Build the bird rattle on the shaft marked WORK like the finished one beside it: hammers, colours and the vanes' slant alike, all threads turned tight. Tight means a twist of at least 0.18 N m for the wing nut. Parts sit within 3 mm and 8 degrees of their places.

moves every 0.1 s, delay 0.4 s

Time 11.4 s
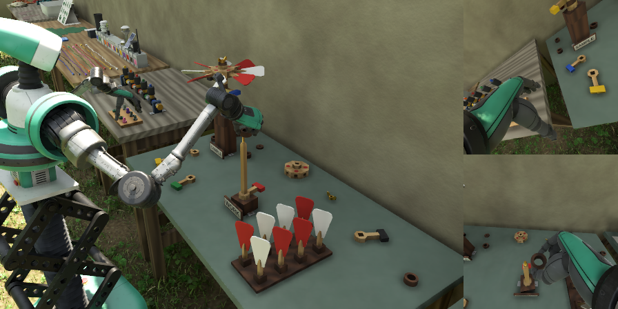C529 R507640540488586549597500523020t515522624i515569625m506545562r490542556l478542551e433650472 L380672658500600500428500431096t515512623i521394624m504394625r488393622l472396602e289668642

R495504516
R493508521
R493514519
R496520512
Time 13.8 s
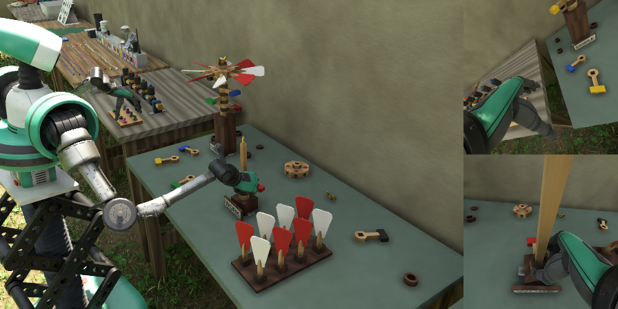C529 R505703549489586549597500523020t515522624i515569626m506545562r490542556l478542551e414674475 L380672658500600500428500431096t515512623i521394624m504394625r488393622l472396602e289668642

R500499498t500499500i500501500
R501497496t500498500i500501500
R503492488t500498500i500502500
R505487479t500497500i500503500
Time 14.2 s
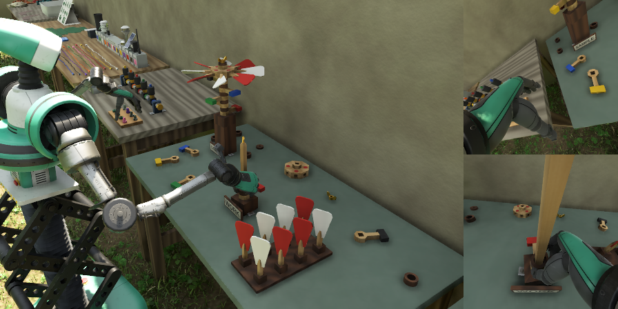C529 R505703549489586549597500523021t515522624i515570626m506545562r490542556l478542551e415674475 L380672658500600500428500431096t515512623i521394624m504394625r488393622l472396602e289668642

R505481473500499500500t500493500i500508500m500499504r500500503l501498502
R503476470t500499500i500502500m500498507r500499504l500499502e499491487
R496466469500499501500t500496500i500506500m500499509r501497505l501498506e496491485
R487459471500498502500t500496500i500505500m500499507r500499506l500500504e495490483
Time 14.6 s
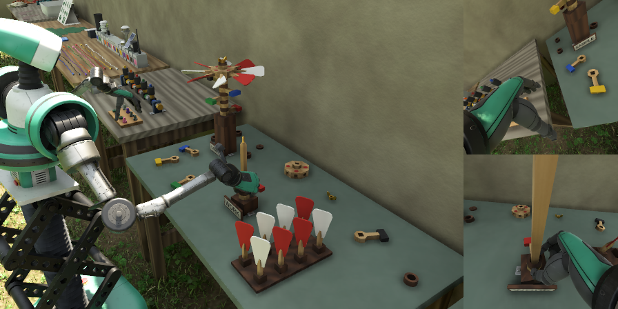C529 R505701545489586549597499523024t515520625i515572626m506545562r490542556l478542551e414673474 L380672658500600500428500431096t515512623i521394624m504394625r488393622l472396602e289668642

R477455480499496502500m500500505l500499503e494491484
R468456491499495503500r500501503l500500502
R460463507499493504500r500500502
R455472521499492504500r500500502l501500502
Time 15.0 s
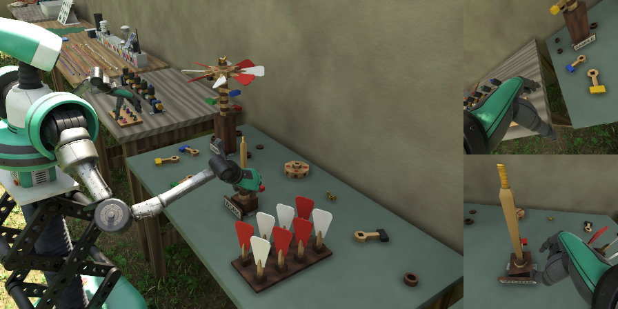C529 R504687531487586549597500525032t515515625i515579626m506543571r490540562l478540556e412668466 L380672658500600500428500431096t515512623i521394624m504394625r488393622l472396602e289668642

R455481532500491504500
R456488538500491505500r500500501e505499503
R457494541500490506500l500499501e509499505
R459497543500490505500e512496506
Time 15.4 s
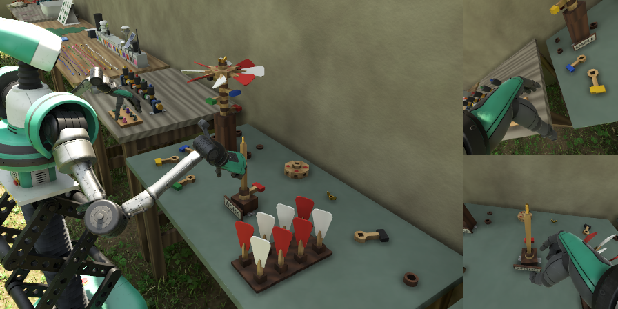C529 R488671533480586546594504533036t515512625i515582626m506543574r490540565l478540558e410666461 L380672658500600500428500431096t515512623i521394624m504394625r488393622l472396602e289668642

R461501545500490505500e515495508
R463503546501489505500e518494511
R464506547501489505500e520495514
R466508548501489505500e521496519
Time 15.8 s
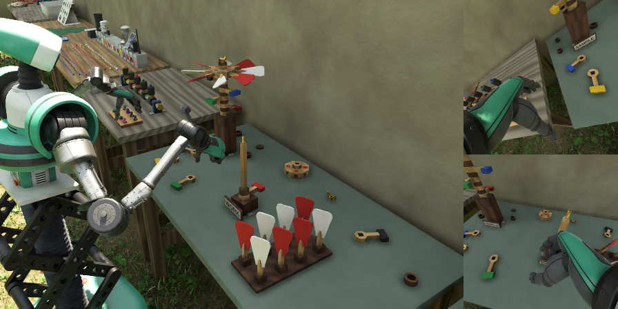C529 R470668550468585543588511546036t515512625i515582626m506543574r490540566l478539559e413665462 L380672658500600500428500431096t515512623i521394624m504394625r488393622l472396602e289668642

R468511549502489505500e519501525
R469513549502489504500e515508532
R470515550503490504500e510515538
R472517551503490503500e506518541
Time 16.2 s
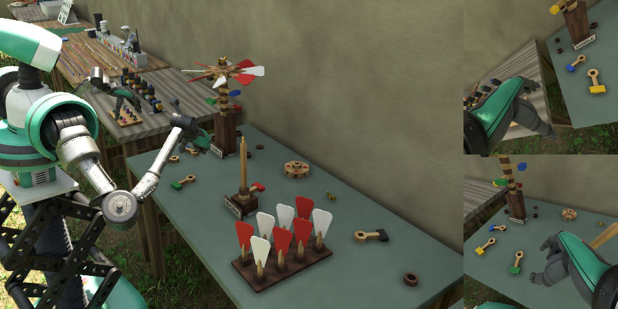C529 R454670570456582537579516559036t515512625i515582626m506543574r490540566l478539560e422662468 L380672658500600500428500431096t515512623i521394624m504394625r488393622l472396602e289668642

R474520551504490502500e502519543
R476522551504490501500e498518543
R478525551504491500500e494516542
R481527550505491499500e492514541
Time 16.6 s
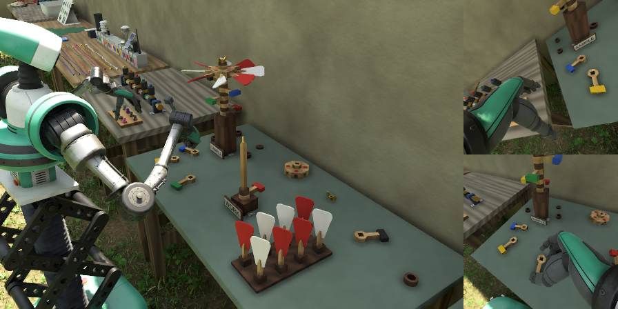C529 R443675588447578532569518570036t515512625i515582626m506543574r490540566l478539560e427665479 L380672658500600500428500431096t515512623i521394624m504394625r488393622l472396602e289668642

R485531549506492498500e490513538
R489535547506494496500e488511536
R495539544506495495500
R501540539506496494500
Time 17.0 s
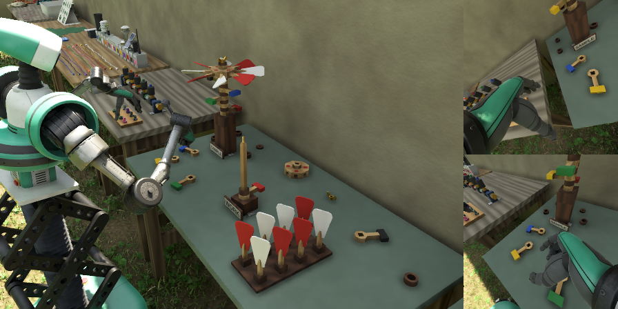C529 R433686613441576527556515582036t515512625i515582626m506543574r490540566l478539560e426674501 L380672658500600500428500431096t515512623i521394624m504394625r488393622l472396602e289668642

R503534530505498495500
R504524520503499496500
R503514510502500497500
R501505504
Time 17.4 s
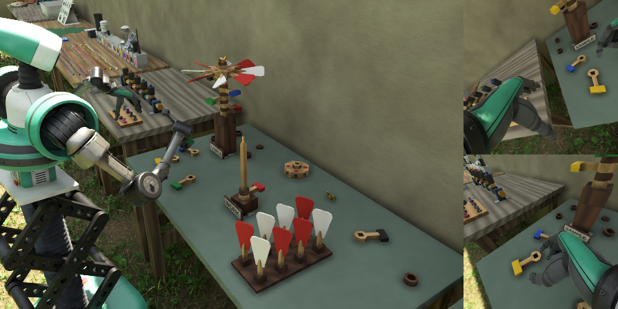C529 R431700629442577527549506587036t515512625i515582626m506543574r490540566l478539560e423677513 L380672658500600500428500431096t515512623i521394624m504394625r488393622l472396602e289668642

hold
hold
R495507506
R490514511500499500500
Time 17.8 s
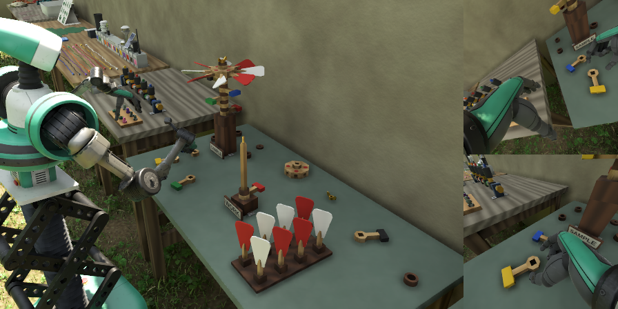C529 R433708637446579529548500588036t515512625i515582626m506543574r490540566l478539560e421677520 L380672658500600500428500431096t515512623i521394624m504394625r488393622l472396602e289668642

R489518511
R493518507
R496518504e492504505
R499516501e493504503
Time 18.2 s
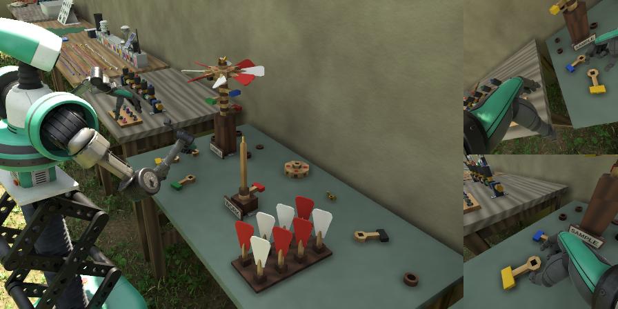C529 R431711638446579529548500588036t515512625i515582626m506543574r490540566l478539560e421678521 L380672658500600500428500431096t515512623i521394624m504394625r488393622l472396602e289668642

R500509500
hold
R500500500
Rt500502500i500498500
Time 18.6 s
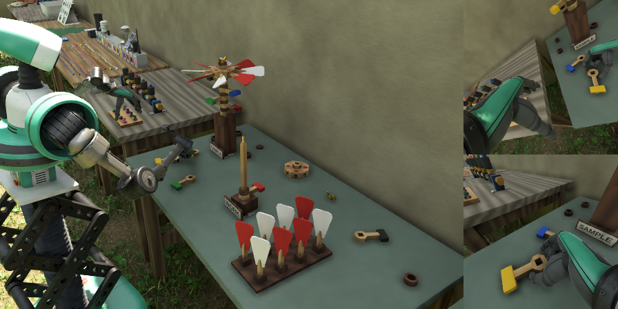C529 R429718641445579529547500588036t515512625i515582626m506543574r490540566l478539560e418679525 L380672658500600500428500431096t515512623i521394624m504394625r488393622l472396602e289668642

Rt500505500i500496500
hold
Rt500504500i500495500
Rt500504500i500494500
Rt500504500i500494500
Rt500504500i500494500
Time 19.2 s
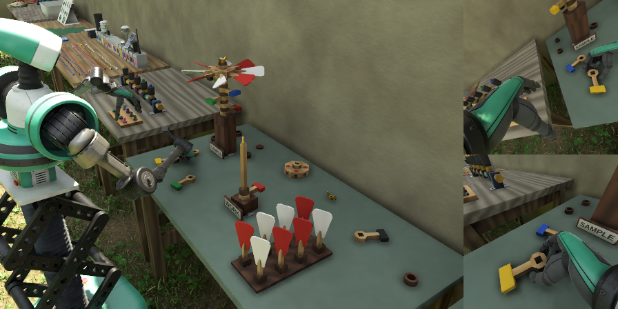C529 R429720641446579529547500588032t515514625i515579626m506543574r490540566l478539560e417679525 L380672658500600500428500431096t515512623i521394624m504394625r488393622l472396602e289668642

Rt500504500i500493500
Rt500504500i500493500
Rt500501499i500497499
Rt500510498i501490497m500500499r500500499l501501499
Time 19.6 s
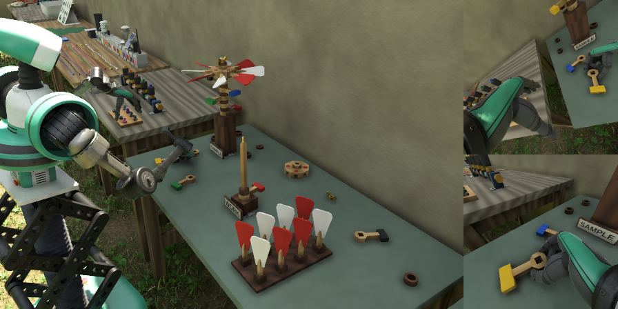C529 R429720641446579529547500588023t515519625i515572626m506543574r490540566l478539560e417679525 L380672658500600500428500431096t515512623i521394624m504394625r488393622l472396602e289668642

Rt501518496i502483495m500500497r500500497l501500497
Rt502524494i503479493
Rm500500497r500500497l501500497
Ri503479493m500500497r500500497l501501497
Rm500500497
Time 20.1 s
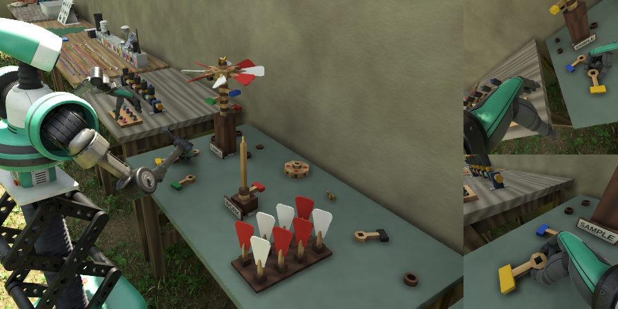C529 R429720641446579529547500588021t515520624i515569626m506543574r490540566l478539559e417679525 L380672658500600500428500431096t515512623i521394624m504394625r488393622l472396602e289668642

Ri503479494m500500497r500500497l500500498
R500497499m500500497r500500497l500500498
R501487497499502500500
R503475493498506500500m500500497r500501497l500501498
R509462485496512501500
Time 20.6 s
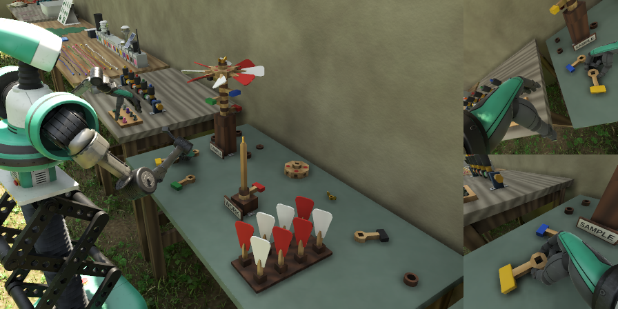C529 R429720641446579529547500588019t515521624i515568625m506543568r490540561l479540555e417679525 L380672658500600500428500431096t515512623i521394624m504394625r488393622l472396602e289668642

R516455477494518502500e508499479
R525453475493521502500m500501499r500501499l500501499e508498483
R532456475493522501500e510495488
R537458475494521500500e512492490
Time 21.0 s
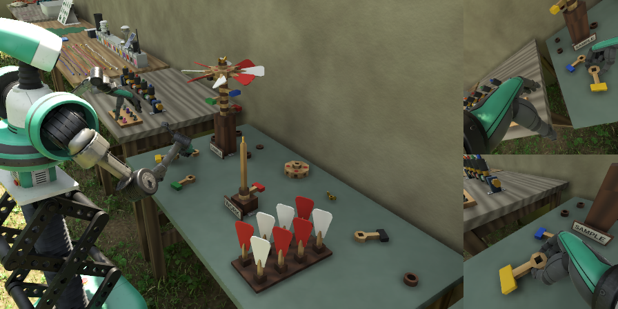C529 R431710638448580531555503583019t515522624i516569625m506543564r490541558l479540552e419679520 L380672658500600500428500431096t515512623i521394624m504394625r488393622l472396602e289668642

R539459475495520500500m500501499r499501499e513490492
R539460474496519500500e514488493
R539461473497518499500e514488494
R539462472498516499500e514487494
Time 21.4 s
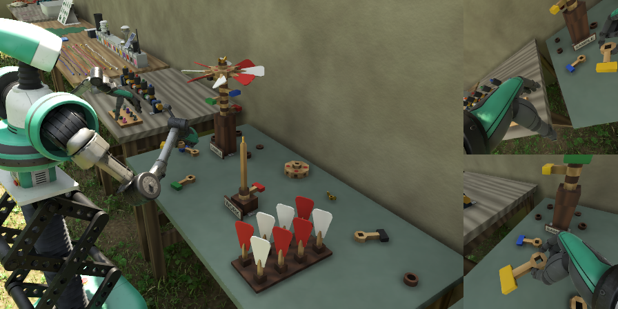C529 R441694628457582538576510564020t515522624i516569625m506544563r490542557l478541551e422678515 L380672658500600500428500431096t515512623i521394624m504394625r488393622l472396602e289668642

R539463471499514499500e515486493
R538463471499513498500e515485493
R538463470499512498500e514485493
R538464469500512498500e513484492
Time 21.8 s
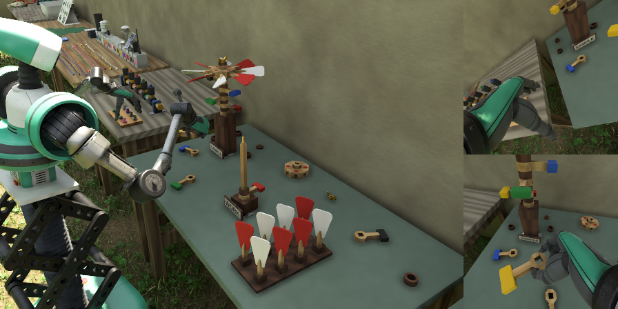C529 R458677617469584545591512540020t515522624i516569625m506545563r490542556l478541551e427673512 L380672658500600500428500431096t515512623i521394624m504394625r488393622l472396602e289668642

R538465468501511498500e512484490
R537466467501509498500e511485489
R537468465501508498500e510485488
R537470463502508497500e509486486
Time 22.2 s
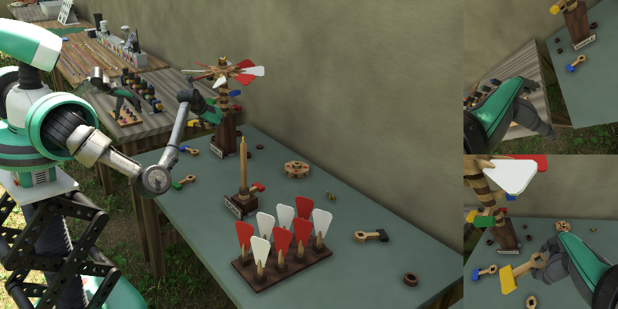C529 R475662604480585549597510522020t515522624i516569625m506545563r490542556l478541551e433667508 L380672658500600500428500431096t515512623i521394624m504394625r488393622l472396602e289668642

R536472461503508497500e507487484
R535475459503507498500e505489482
R534477455503506498500e503490480
R531484451503505497500e499494476
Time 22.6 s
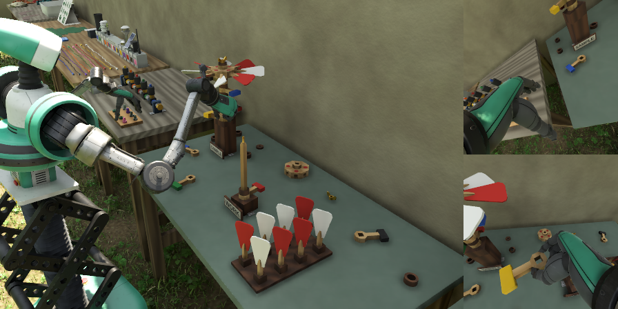C529 R493646587491584553600506507020t515522624i516569625m506545563r490542556l478541551e439659502 L380672658500600500428500431096t515512623i521394624m504394625r488393622l472396602e289668642

R527491448503504497500e495499474
R521501446503503498500e490505473
R517508448503502499500e486509474
R511511458502502499500e486510480
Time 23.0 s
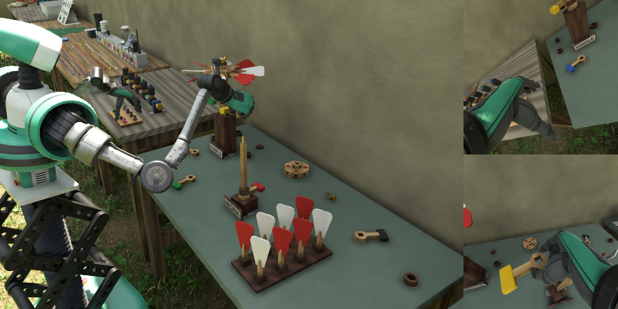C529 R507637567499582558600503498020t515522624i516569625m506545563r490542556l478541551e440655493 L380672658500600500428500431096t515512623i521394624m504394625r488393622l472396602e289668642

R506510470e489509487
R503507485
Rt503522494r500501499
R500500500
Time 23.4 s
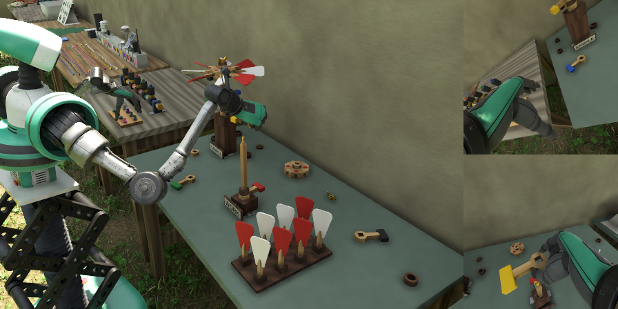C529 R514639546503579561600501495020t515522624i516569625m506545563r490542556l478541551e434658483 L380672658500600500428500431096t515512623i521394624m504394625r488393622l472396602e289668642

hold
R498499501
R490501506500501500500
R482503512
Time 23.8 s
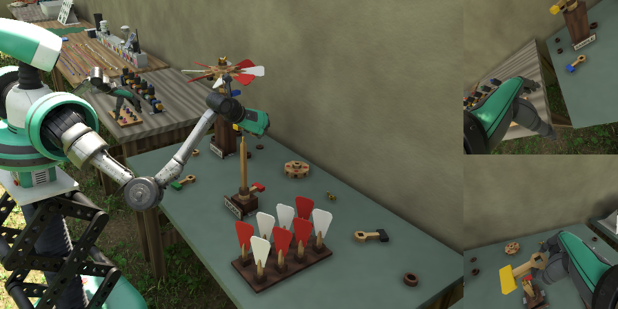C529 R515641542503579561600501494020t515522624i516569625m506545563r490543556l478541551e433659481 L380672658500600500428500431096t515512623i521394624m504394625r488393622l472396602e289668642

R477504515500501500500
R477505515501501500500e492512502
R484510510e491512503
R492514505500500500500e492510501
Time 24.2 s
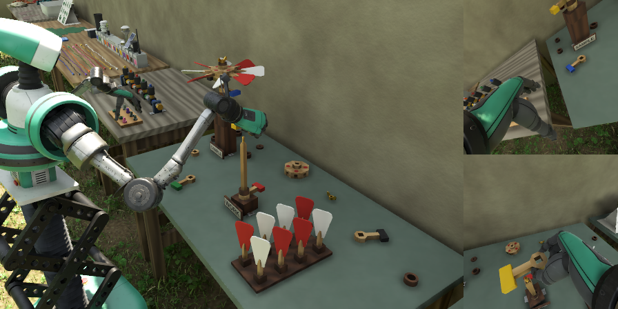C529 R512641543504579561600501493020t516522624i516569626m506545563r490543556l478541551e432660481 L380672658500600500428500431096t515512623i521394624m504394625r488393622l472396602e289668642

R498515501e492509499
R500517500e492509499
R500516500
R499517500
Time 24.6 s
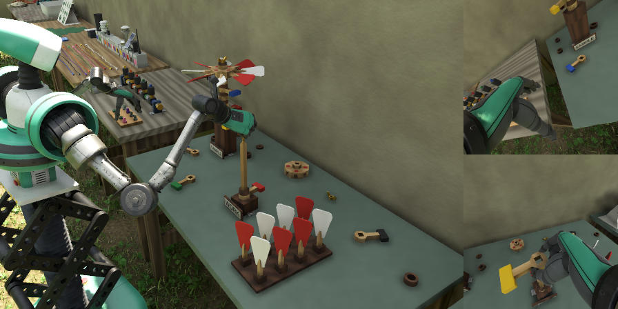C529 R505645549505579562600500492020t516522624i516569626m506545563r490543556l478541551e429665482 L380672658500600500428500431096t515512623i521394624m504394625r488393622l472396602e289668642

R500516500
R500519500
R500528500e485513500
R500538499e480516500
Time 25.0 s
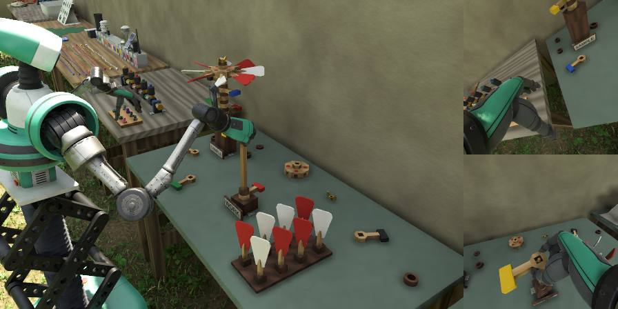C529 R504652549505579561600500492020t516522624i516569626m506545563r490543556l478541551e425668481 L380672658500600500428500431096t515512623i521394624m504394625r488393622l472396602e289668642

R500547499e477517499
R499552500e476516498
R499553500e477515499
R500550500e480512500
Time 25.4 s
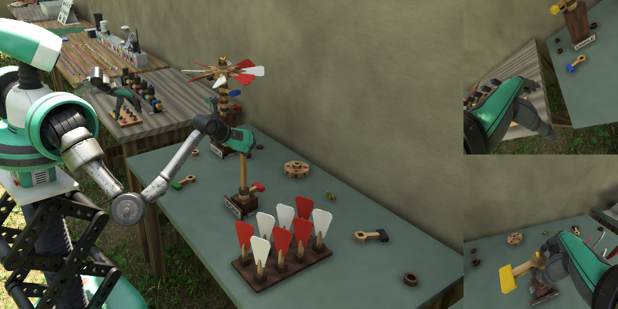C529 R504663549504579561600500492020t516522624i516569626m506545563r490543556l478541551e421672481 L380672658500600500428500431096t515512623i521394624m504394625r488393622l472396602e289668642

R500541499e485509501
R500530500e489506501
R499522500e492504501
R499518499e494503501
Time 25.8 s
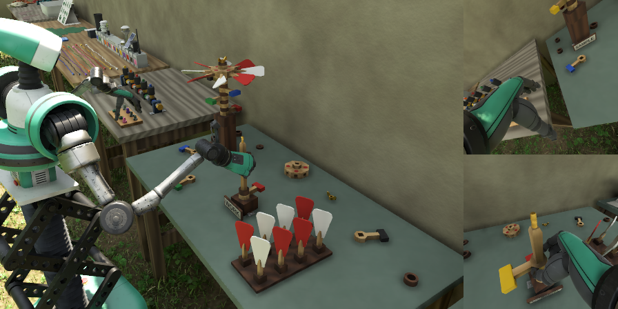C529 R504684549504579562600500492020t516522624i516569626m506545563r490543556l478541551e411679480 L380672658500600500428500431096t515512623i521394624m504394625r488393622l472396602e289668642

R500510499
R500503500
hold
hold
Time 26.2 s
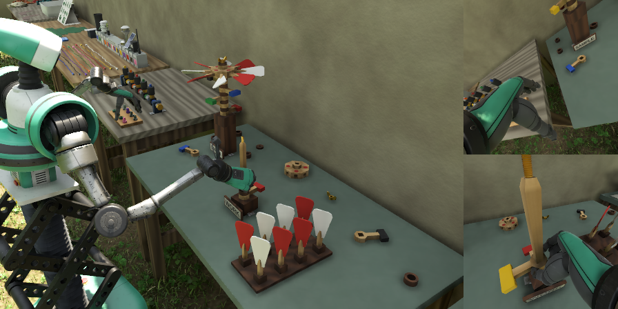C529 R504697549505579562600500492020t516522624i516569626m506545563r490543556l478541551e406682481 L380672658500600500428500431096t515512623i521394624m504394625r488393622l472396602e289668642

hold
hold
hold
hold
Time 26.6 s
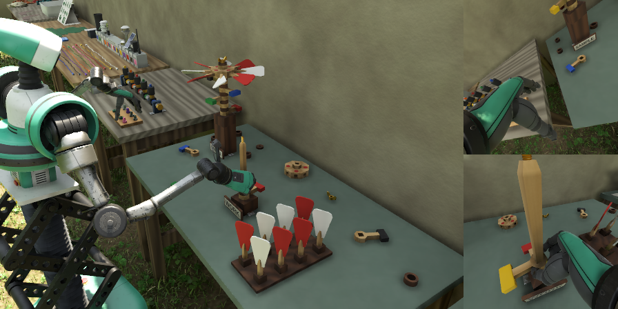C529 R504699549505579561600500492020t516522624i516569626m506545563r490543556l478541551e405682481 L380672658500600500428500431096t515512623i521394624m504394625r488393622l472396602e289668642

hold
R500498499t501511498i501488497 L495495511497502499500
Rt500501500i500499500 L490489523493504497500
R499498498t500499500i500501500 L488485536490505495500
R499497496t500499500i500502500 L489483546489506495500
R499492487t500498500i500501500 L492480551489508494500
R499486477t500497500i500502500 L494479552490509494500
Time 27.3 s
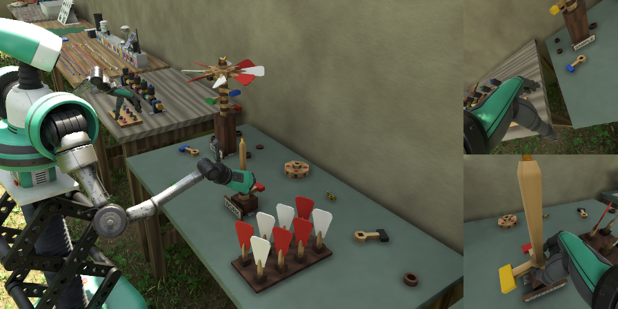C529 R504699549505579561600500492020t516522624i516569626m506545563r490543556l478541551e405682481 L379671660501600498427499432096t515512623i521394624m504394625r488393622l472396602e288668642

R499479474499499500500t500493500i500508500m500499504r500498504l500500502 L495479551492509494500
R501471475498498500500t500495500i500507500m500499506r500499504l500499503e504491486 L495479551493509494500
R503457480496497499500m500500507r500498507l501498506e514487489 L495480551494509494500
R505447486494496498500m500500506e523481489 L495480551494509494500
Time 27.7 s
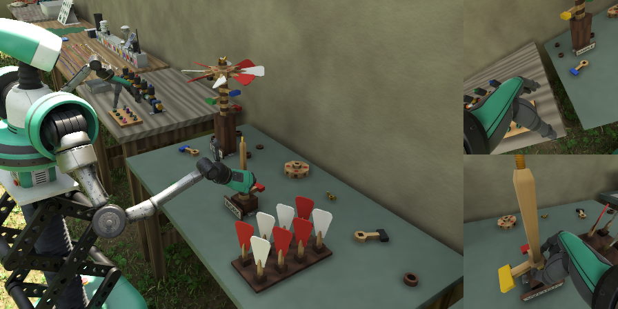C529 R504696545505579561600500492024t516520624i516572626m506545563r490543556l478541551e404681477 L375663680508598480419494441096t515512623i521394624m504394625r488393622l472396602e290662648

R504443493493496497500m500500505r500500504l500500503e528476491 L493479546495509495500
R503444498493496497500m500499504r500500502l500500502e530473493 L492479541497509496500
R500443504492496497500r500500502l500500502e533469495 L491481532498508497500
R499442510491496498500e536463498 L490484523499506498500
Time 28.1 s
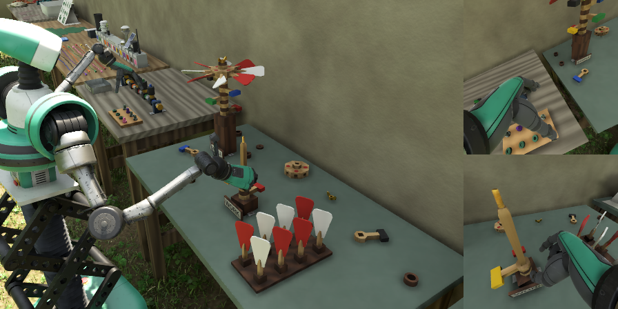C529 R504684536504581559600499494032t516515624i516579626m506544568r490541560l478540554e406678473 L374655699512594469412495452096t515512623i521394624m504394625r488393622l472396602e298654653

R498443519491497498500r500500502e537456501 L493490513500503499500
R497446529493499499500t499500500r500499501l501500501e537449503
R497459536496502500500e532452508
R500474538498505502500e527464517 L500501501500500500500
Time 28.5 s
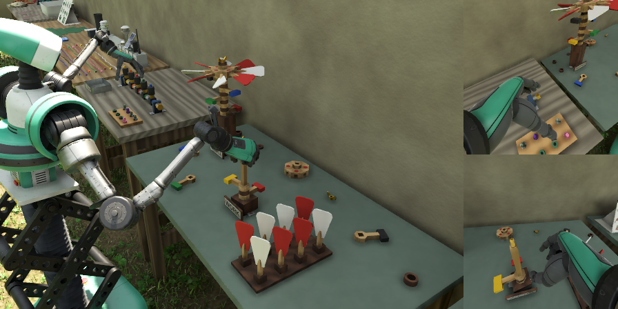C529 R505661534504587550600495501032t516514624i516579626m506543574r490541564l478539558e419666469 L372646716514591460406499465096t515512623i521394624m504394625r488393622l472396602e310635659

R504486541500507503500e523482531
R510502545502508503500e519500543
R513515548503507503500
R512521538503505502500
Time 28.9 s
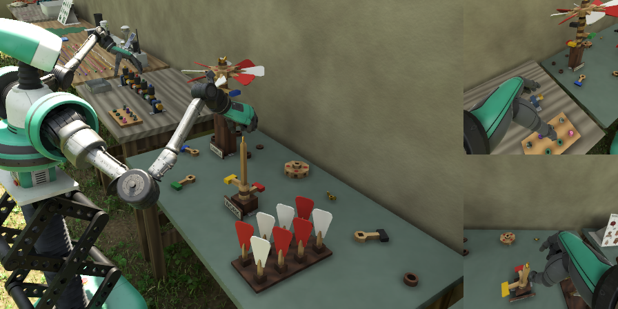C529 R505639545505592540600494503032t515514624i516579626m506543574r490540566l479539559e434646470 L370644719513591460405500468096t515512623i521394624m504394625r488393622l472396602e312628660

R510518525502503501500
R505510511502502500500
R501503503501501500500
hold
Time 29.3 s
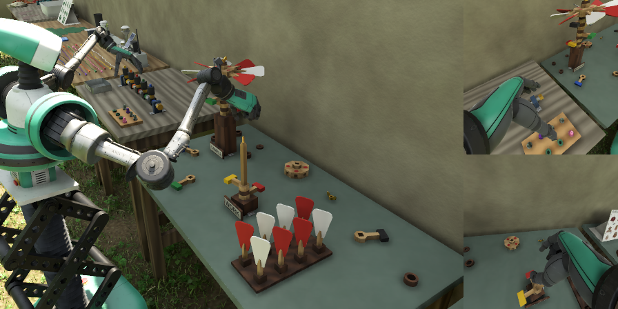C529 R509640566504591540600500491032t515514624i516579626m506543574r490540566l479539560e444644489 L370644719514591460405500468096t515512623i521394624m504394625r488393622l472396602e312627660

hold
hold
B504498496
B511495491
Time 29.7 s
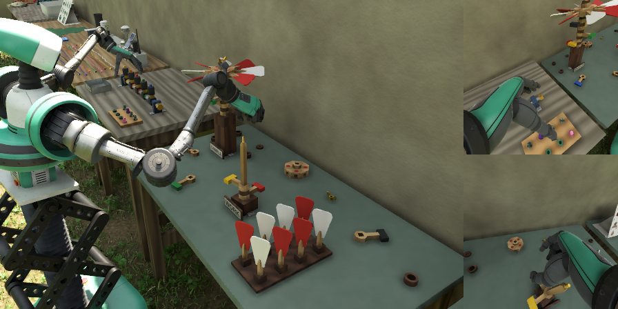C529 R512643570505591542599500489032t515514624i516579626m506543574r490540566l479539560e444645492 L370643719514591460405500468096t515512623i521394624m504394625r488393622l472396602e312627660

B518492485
B524490480
B530488475
L501500500 B533486472
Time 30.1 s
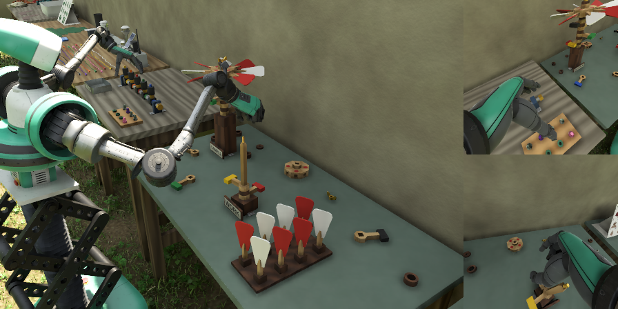C529 R512643569505591542599500488032t515514624i516579626m506543574r490540566l479539560e444645491 L372643719514590460405500469096t515512623i521394624m504394625r488393622l472396602e313627660

R501500500 B534485471
B534485471
B533486471
B530487474
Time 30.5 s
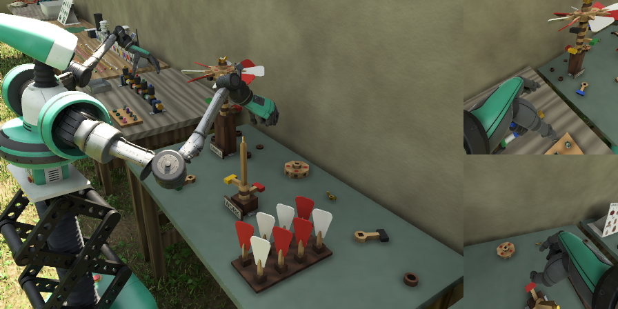C529 R528643560508591541598500481032t515514624i516579626m506543574r490540566l479539560e454645487 L399644721510590459403500476096t515512623i521394624m504394625r488393622l472396602e337627666

B526489478
B520491483
B513494488
B506497494
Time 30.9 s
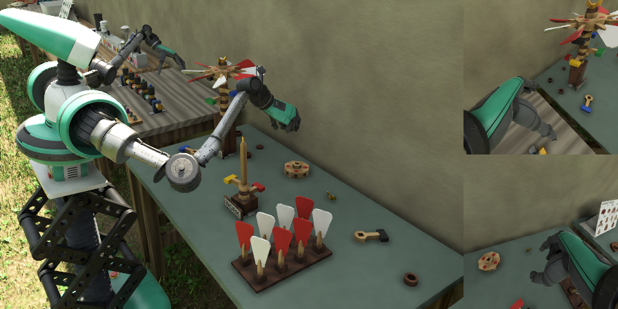C529 R544644549511591540596500472032t515514624i516579626m506543574r490540566l479539560e463645482 L429644719506591458401500484096t515512623i521394624m504394625r488393622l472396602e362627670

hold
hold
hold
hold
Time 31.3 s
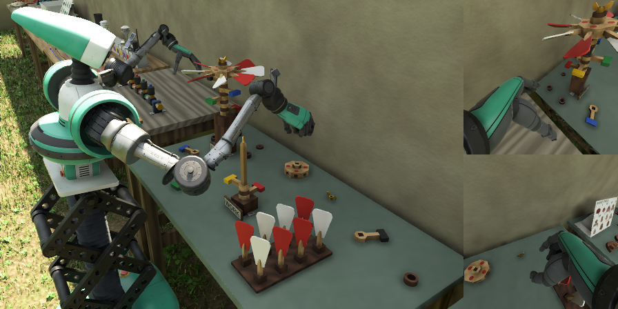C529 R550644543513591540595501469032t515514624i516579626m506543574r490540566l479539560e467645480 L442644718505591458401499488096t515512623i521394624m504394625r488393622l472396602e372627671

hold
hold
hold
hold
